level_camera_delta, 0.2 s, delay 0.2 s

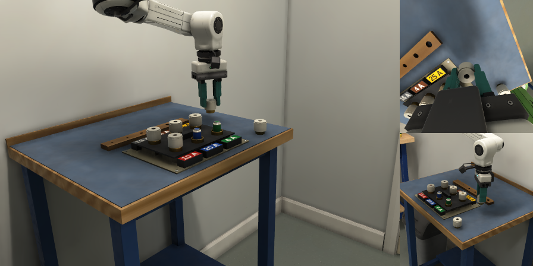R 21 295 1147, 0 100 1, 93 0 36, 33. Base. Camera 373, -1 32 95, 100 3 0

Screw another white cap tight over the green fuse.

R509478411499396500492 B500500500
